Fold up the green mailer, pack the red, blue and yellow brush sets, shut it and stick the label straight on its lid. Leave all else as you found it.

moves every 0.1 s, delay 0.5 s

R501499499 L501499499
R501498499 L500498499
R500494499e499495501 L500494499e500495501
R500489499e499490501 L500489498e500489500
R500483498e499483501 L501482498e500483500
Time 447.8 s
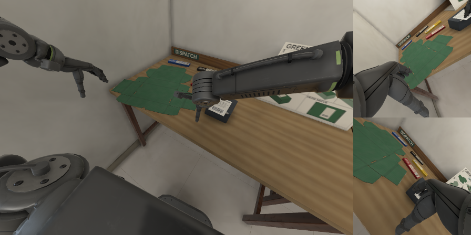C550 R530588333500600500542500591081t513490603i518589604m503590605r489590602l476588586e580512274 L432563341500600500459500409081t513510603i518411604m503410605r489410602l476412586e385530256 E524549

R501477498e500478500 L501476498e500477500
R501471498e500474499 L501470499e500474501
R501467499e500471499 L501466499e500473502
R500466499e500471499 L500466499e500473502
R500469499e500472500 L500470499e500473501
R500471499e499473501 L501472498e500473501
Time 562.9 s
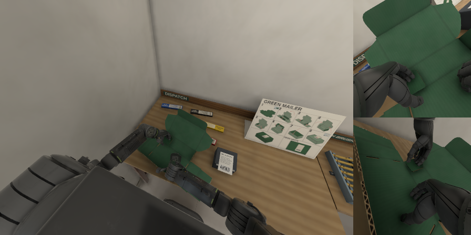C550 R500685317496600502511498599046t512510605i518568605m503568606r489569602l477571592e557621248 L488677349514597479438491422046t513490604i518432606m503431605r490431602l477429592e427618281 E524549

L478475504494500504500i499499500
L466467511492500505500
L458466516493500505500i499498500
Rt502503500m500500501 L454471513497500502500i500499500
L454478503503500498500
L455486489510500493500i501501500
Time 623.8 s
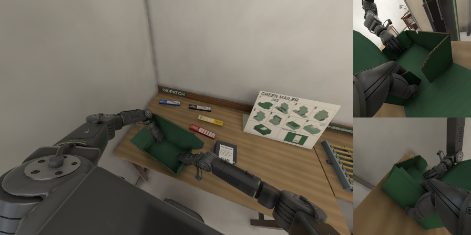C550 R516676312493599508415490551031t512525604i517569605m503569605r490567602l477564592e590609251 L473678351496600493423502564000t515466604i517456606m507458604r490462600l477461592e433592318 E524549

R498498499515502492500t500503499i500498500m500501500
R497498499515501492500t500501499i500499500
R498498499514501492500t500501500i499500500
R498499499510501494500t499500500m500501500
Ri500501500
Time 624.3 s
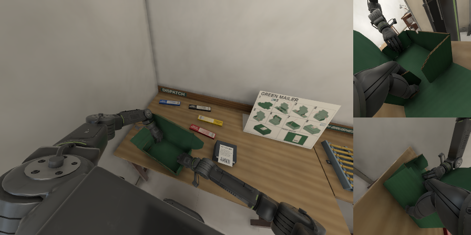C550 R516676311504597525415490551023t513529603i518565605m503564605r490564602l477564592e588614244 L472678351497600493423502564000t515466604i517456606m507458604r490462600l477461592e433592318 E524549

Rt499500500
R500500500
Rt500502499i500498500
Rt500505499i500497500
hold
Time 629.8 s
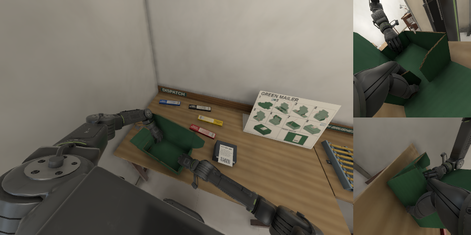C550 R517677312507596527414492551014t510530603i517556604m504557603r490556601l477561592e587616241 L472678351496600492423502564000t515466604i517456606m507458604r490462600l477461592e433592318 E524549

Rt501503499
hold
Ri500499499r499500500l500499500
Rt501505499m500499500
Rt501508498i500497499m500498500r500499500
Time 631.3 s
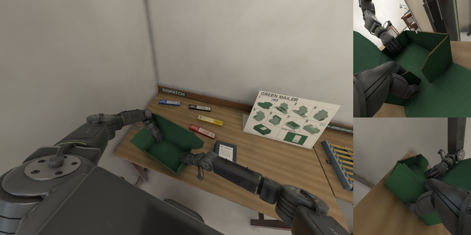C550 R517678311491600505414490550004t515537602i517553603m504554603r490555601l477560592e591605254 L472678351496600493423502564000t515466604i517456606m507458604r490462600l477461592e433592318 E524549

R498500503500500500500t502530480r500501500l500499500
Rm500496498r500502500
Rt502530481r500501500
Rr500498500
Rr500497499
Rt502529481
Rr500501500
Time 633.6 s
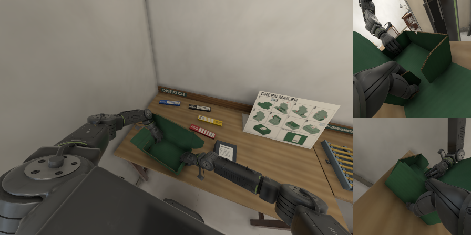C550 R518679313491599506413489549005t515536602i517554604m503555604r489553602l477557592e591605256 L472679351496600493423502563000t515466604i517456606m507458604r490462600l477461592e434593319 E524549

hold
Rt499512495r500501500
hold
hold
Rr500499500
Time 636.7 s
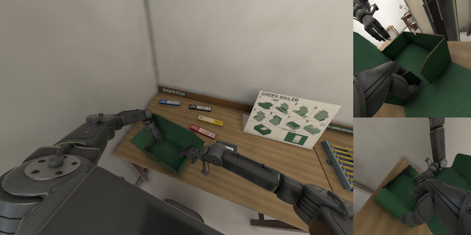C550 R520655310488599502418489556050t513508604i518570605m503571605r489571602l477573592e601599253 L472678350496600493423502564000t515467604i517455606m506458604r490462601l477461592e433592317 E524549

R521495488491523511500 Lt498519499i500481498m500485501r500484501l499481500
R520497491492522511500 L501497499t498524499i500481500m498483501r500483501l500482500
R519498494494521511500 L501483499t499513500i500489500m498483500l500488500
R518499496495520511500 L500466499t500504501m498486500r500489500l501491499
R517499498495520511500 L499452499m498495500r500493500l501495499
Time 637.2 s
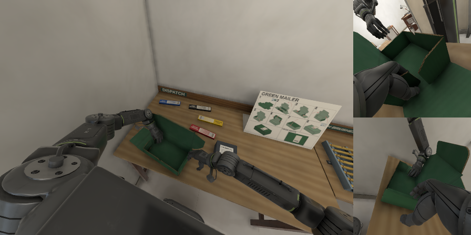C550 R528652302476597493440491580050t513508604i518570605m503571605r489571602l477573592e607601239 L472678349495599491423502564007t514471604i517451605m507452604r490455601l477455592e433592317 E524549

R516500500496520512500 L500447497501499500500t500498500m498501500
R516501501496521512500 L506452491501497499500m499503500
R516501503497521512500 L513462483502494498500
R515501504497521512500 L521480473503489497500e475486490
R514501506497520512500 L527497465504484497500e477492487
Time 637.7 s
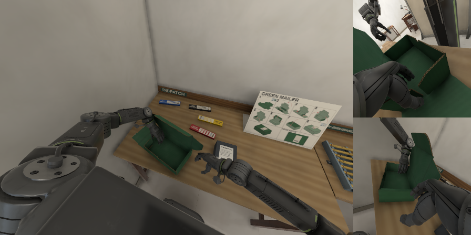C550 R535651299459591493468493594050t513508604i518570605m503571605r489571602l477573592e610602226 L472672349494599491423502564049t513492605i518431605m505429605r490434602l477431592e429590317 E524549

R512501508498521512500 L526515466503480497500e485501488
R511501511498522512500 L522527471502478497500
R510500516498523513500 L517536477501478498500
R508500521499524513500 L514541481501478499500
R505500525499525513500 L510543485500482499500
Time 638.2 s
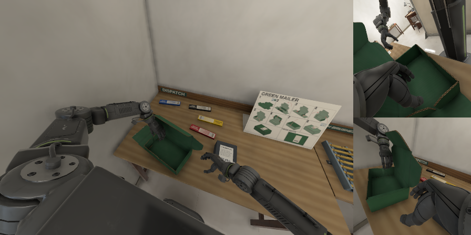C550 R540651301444583502497495600050t513508604i518570605m503571605r489571602l477573592e609605216 L476657344496600494418501558046t513490604i518431605m503431605r490431602l477430592e417580315 E524549

R503500528500524512500 L506542490500488500500
R501500529500524512500 L503534494500493500500
R501500528500523511500 L501526496501497500500
R500500520500517508500 L501515498
hold
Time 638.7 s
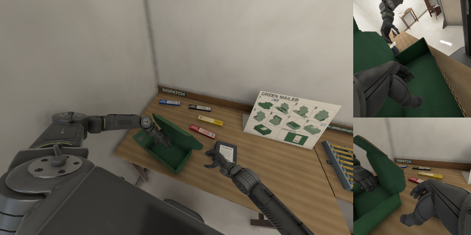C550 R544651308433572519527500596050t513508604i518570605m503571605r489571602l477573592e603611210 L484669334500600496405501532046t513490604i518431605m503431605r490431602l477430592e413583311 E524549

hold
hold
Lt500498501
Lm500499501
Lt500497501
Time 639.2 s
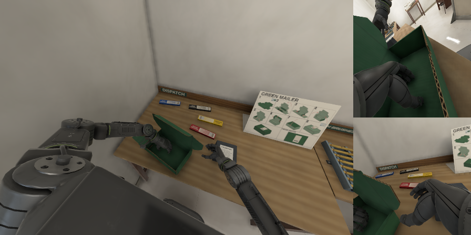C550 R545650319432562539554506584050t513508604i518570605m503571605r489571602l477573592e585622211 L486679333500600496403501523047t512491604i518431605m503432605r490431602l477430592e417590310 E524549

hold
R499499501
Lm499498501
R499498501 Lt500496501m499498502
R499499501
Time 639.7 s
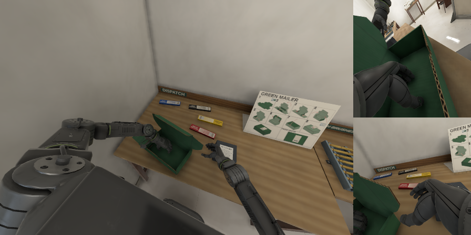C550 R545650320432562540555506583050t513508604i518570605m503571605r489571602l477573592e584623211 L486679334500600497403501523047t513491604i518431605m504432605r490431602l477430592e417590310 E524549

hold
Lt500496500
Lt500495499i500503500m500501500
Lt501486498i500508499m500503499
R504501508503502498500 Lt501477496i500512499m500506499
R512502522507506495500e488505509 Lt501480497i500507499m500505499
R509503531509508494500e478508516 Lt500486498i500501500m500502500
R495503533 Lt500491500i500495501m500498501
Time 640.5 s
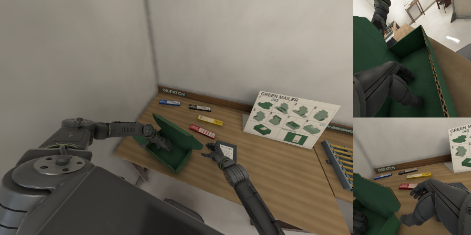C550 R545650320432562540555506583050t513508604i518570605m503571605r489571602l477573592e584623211 L486679334500600497403501524047t513491605i518431605m503432605r490431602l477430592e417589310 E524549

R486502526504504497500 Lt500495500i500494501
Lt500496500m500497501
R493500507 Lt500497500i500495500m500496501
Lt500498500i500495500
Lt500499500
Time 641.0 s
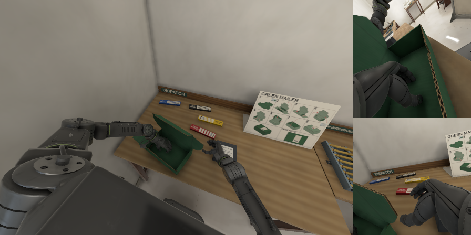C550 R547651327437562548560498580050t513508604i518570605m503571605r489571602l477573592e582624214 L485679334499600497403500523036t513487604i518440604m503436604r490431602l477430592e417589310 E524549

L501507497
Li500498501
Lt499498501
Lm500496501
R501500499 Lt500498501i500497500
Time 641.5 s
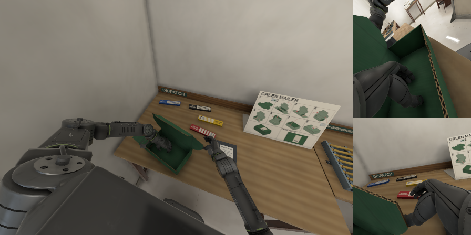C550 R544651332440562551561495579050t513508604i518570605m503571605r489571602l477573592e574626219 L486679334500600497403500523041t513489604i518435605m503436604r490431602l477430592e417589310 E524549

R501501499 Lt500499500
hold
hold
Lm500497501
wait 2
R495500492
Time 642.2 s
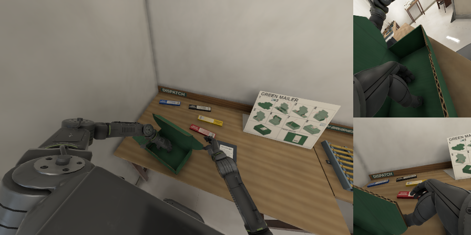C550 R544651332440562551561495579050t513508604i518570605m503571605r489571602l477573592e574626218 L486679334500600497403501523043t513490604i518434605m503434605r490431602l477430592e417589310 E524549

R489501484
R484502478
R481503476
R478503480t499499500
R475503487
R472501496
R471500504
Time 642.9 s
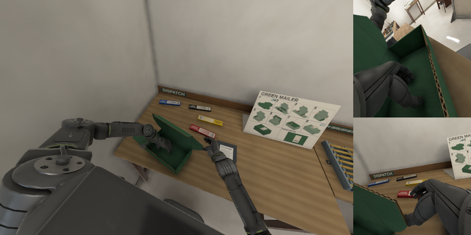C550 R542651329440562551561495579050t513508604i518570605m503571605r489571602l477573592e572627215 L486679333500600497403501523044t513491604i518434605m503434604r490431602l477430592e417590310 E524549

R472499512t502494501
R474499516t503491501
R479500514t505487501
Rt505482501
Rt506479501
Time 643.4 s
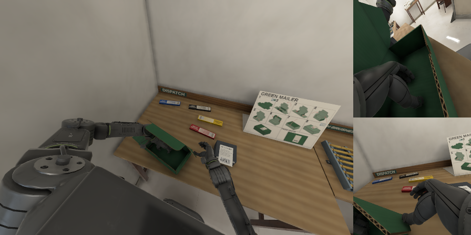C550 R534652324440562551561495579046t511512604i518570605m503571605r489571602l477573592e565628210 L485679334500600497403501523044t513491604i518434605m503435604r490431602l477430592e417590310 E524549

Rt506478500
R495502501t506477500
Rt506476499
Rt506476498
Rt503477497
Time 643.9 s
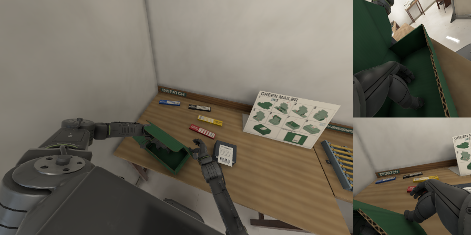C550 R526651328440562551561495579039t510519604i518570605m503571605r489571602l477573592e558629215 L485679333500600497403501524046t513493604i518435605m504435604r490431602l477430592e416590310 E524549

hold
Rt499487498i500497500m500497500r500497500l500498500
R495501500t497496499i500495500m500495500r500495500l500496500
R494501501t497498500i500495500m500495500r500495500l500496500 Lt499493500
R493501502t498500500i500495500m500495500r500495500l500496500 Lt499492500i499500500m499498501
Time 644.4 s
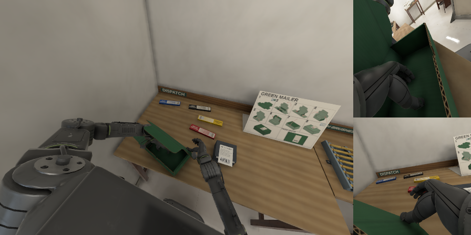C550 R526651329440562551561495579047t515511605i518570605m503571605r489571602l477573592e558629216 L485679333500600496403501524047t513494604i518434605m504435604r490431602l477430592e416590310 E524549

R494501503t499502500i500495500m500495500r500495500l500496500 Lt499491500
R494500504t499503500i500495500m500495500r500495500l500496500
R495500504t500504500i500495500m500495500r500495500l500496500 Lm500499501
R496500504500501500500t500505500i500495500m500495500r500495500l500496500
R496500504t500505500i500495500m500495500r500495500l500496500 Lt499492500
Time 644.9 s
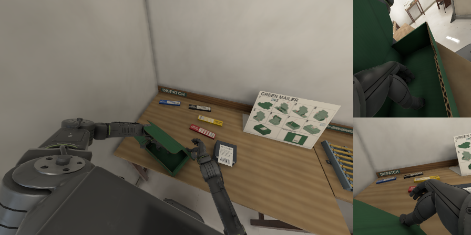C550 R525651329440562551561495579045t514509604i517566605m503567605r489567602l477569592e558629216 L485679333500600497403501524048t514494604i518434605m504434604r490431602l477430592e416590310 E524549

R496500504t500504500i500495500m500495500r500495500l500496500e498500504
R496499504t500504500i500495500m500495500r500495500l500496500
R496499504t500504500i500495500m500495500r500495500l500495500 Lt499493501
R496499504t500504500i500495500m500495500r500495500l500495500
R496499503t500504500i500495500m500495500r500495500l500495500
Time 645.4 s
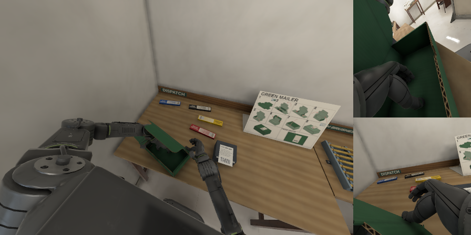C550 R524651330440562551561495579031t513516604i517559605m503559605r489559602l477563592e556629217 L486679333500600497403501524048t514494604i517433605m504433604r490431602l477430592e417590310 E524549

R497500503t500504500i500495500m500495500r500495500l500495500 Lt499490500i500501501
Rt499505500i500495500m500495500r500494500l500494500 Lt499485499i500503500m499500500
Rt499505500i500494500m500495500r500494500l500494500 Lt499481498i500505500m499501500
Rt500505500i500494500m500495500r500495500l500494500 Lt499482498
Rt500505500m500496500l500494500 Lt499484499i500504500
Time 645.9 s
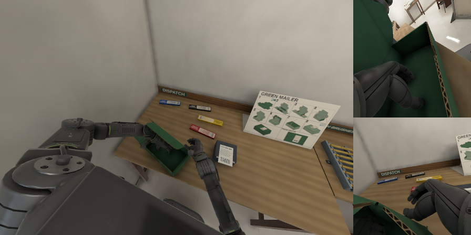C550 R522651331440561551562495579017t513523604i517552605m503552605r489552602l477556592e555629219 L486679333500600497403501523048t514494604i517433605m504434604r490431602l477430592e417589310 E524549

Rt500505500 Lt499490500i500502500m500500501
Rt500505500 Lt499495500i500501500m500499501
R500500500t500506500 Lt499497500i500499500m500498501
Rt501508497i500496499m500498499 Lt499499500
Rt501504498i500498499m500499499 Lt499500500
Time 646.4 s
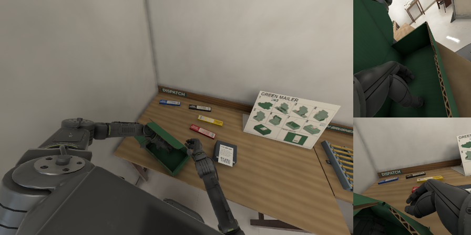C550 R521651332440561551561495579001t513530605i518543606m503544605r489543603l477547592e555629219 L486679333500600497403501523043t514489604i517434605m503434604r490431602l477430592e417589310 E524549

Rt501503499i500499500 Li500498500
Rt501505499i499497499 Lt499500500
Rm500499500 Lt499501501m500497501
hold
Rt501504499i500497499m500499500
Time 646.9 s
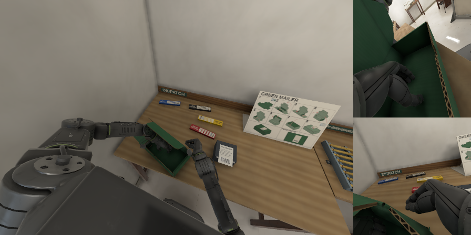C550 R521651332440562551562495579000t512534605i518542605m503542605r489542602l477544592e554629219 L486679333500600497403501523040t514487604i518434605m503435605r490431602l477430592e417589310 E524549

Rt501503499
Li500499500
Ri500498499
hold
hold
hold
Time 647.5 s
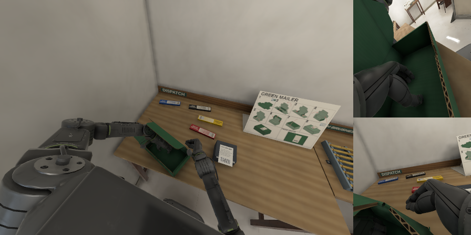C550 R521651332440561551562495579000t512535605i517542606m503541605r489542602l477544592e554629219 L486679333500600497403501523041t514488604i518433605m503435605r490431602l477430592e417589310 E524549

hold
hold
hold
Rt501504499
hold
hold
Rt500503499
hold
hold
Rt501504498
hold
hold
Rt501505499
Rt501505499
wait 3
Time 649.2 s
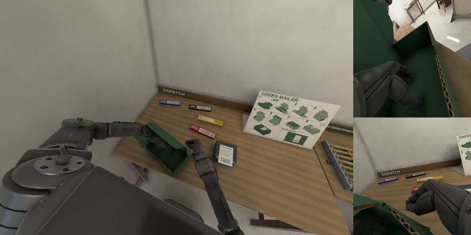C550 R521651332440561551562495579000t512533604i518540605m503541605r489542602l477544592e554629219 L486679333500600497403501523041t514488604i518433605m503435605r490431602l477430592e417589310 E524549

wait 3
Rt501504498
hold
Rt500501499i501504501m500503500r500503500l499503500
Rt500489501i501515503m500512501r500511501l498512502
Rt500477501i502526502m500526501r499525501l500524501
Rt500475500i501529500m500522500r500521500l500522500
Ri500520498r501514499l501515499
Rt501490499i499510498m500509499r501509499l501509498
Rt501491499l501505499
hold
R499500499500500501500
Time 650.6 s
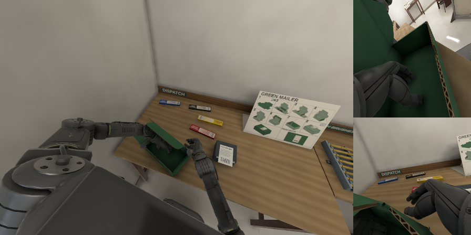C550 R521651332440562551562495579033t512516605i519561608m503562606r489562604l475564594e554629219 L486679333500600497403501523041t514488604i518433605m503435605r490431602l477430592e417589310 E524549

Rt500492500
hold
Rt500491500
R500501499t501491500
R501501498
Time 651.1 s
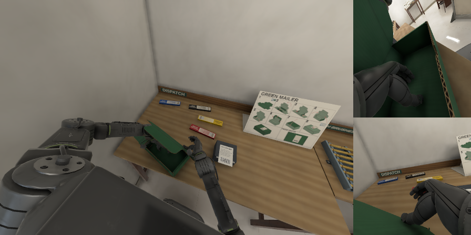C550 R521650332440562551562495578047t513511604i518571606m503570605r490571603l476573592e554629219 L486679333500600497403500523041t514488604i518433605m503435605r490431602l477430592e417589310 E524549

R502502496t501491499
R502502495t500491499
R503502495
R503503495t497491499
R504503495t495491499
R504503494
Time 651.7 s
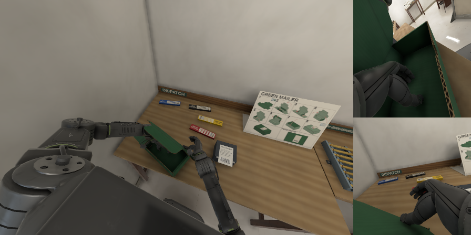C550 R521651332439561551562496579049t514509605i518571606m503571605r490571603l477573592e554629219 L486679333500600497403500523041t514488604i518433605m503435605r490431602l477430592e417589310 E524549

R504503494t493491499
R504504494t492491499
R507504492t491491499
R512504489t490491499
R521503483
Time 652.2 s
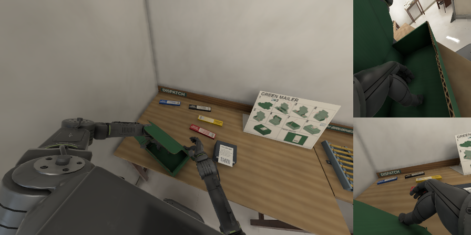C550 R523651331439561551562496578050t517508604i518571606m503571605r490571603l477573592e556629218 L486679333500600497403501523042t514488604i518432605m504435605r490431602l477430592e417589310 E524549

R531502477t491491498
R530501479t492490498
R521500486t495492499
Rt498495499
Rt500498500
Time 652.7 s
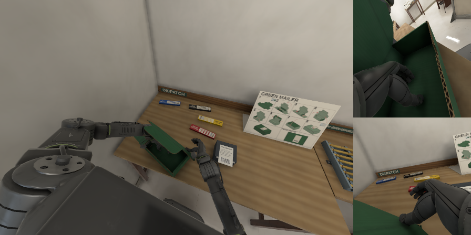C550 R526652328439561551562496578050t514509605i518571606m503571605r490571603l477573592e558629216 L486679333500600497403501523042t514488604i518432605m504434605r490431602l477430592e417589310 E524549

Rt502499500
Rt502500500
Rt503501500
Rt504502500
Rt504502500
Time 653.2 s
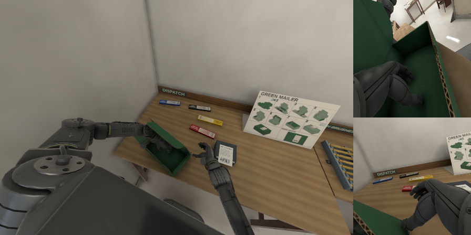C550 R534652322439561551562496578056t507503603i518571606m503571605r490571603l477573592e565628209 L486679333500600497403500523042t514488604i518432605m503435605r490431602l477430592e417589310 E524549

Rt504502500
hold
Rt503501501
hold
R502500501500501500500 L500506499t498501500
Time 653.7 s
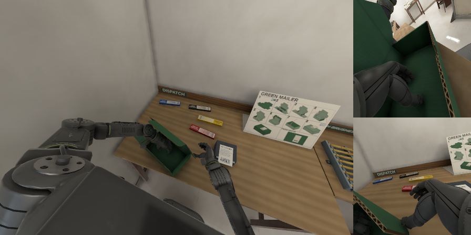C550 R534652322439561551562496579053t510506604i518571606m503571605r490571603l477573592e566628209 L486679333500600497403500523042t514488604i518432605m503435605r490431602l477430592e417589310 E524549

R508500503500503500500 L501499499500503499500t498502500i500499500m500497501l500499500
R515499506499505500500 L502492498500505498500m500496501r500499500
R520498508499506500500t499500500 L504491498501510498500t498503500i500498500l500499500
R520497507499506500500t498500500 L507491497502514498500m500497500
R515498503 L509494496503518498500e509500507
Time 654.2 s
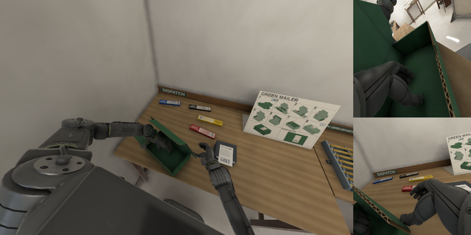C550 R534652322439561551562496579050t514508604i518571606m503571605r490571603l477573592e566628209 L486679333500600497403500523042t514488604i518432605m503435605r490431602l477430592e417589310 E524549

R509498501 L510497495504520497500
L511498496505522497500
L510500496504522498500
L510501497504520498500
L508504497503516498500
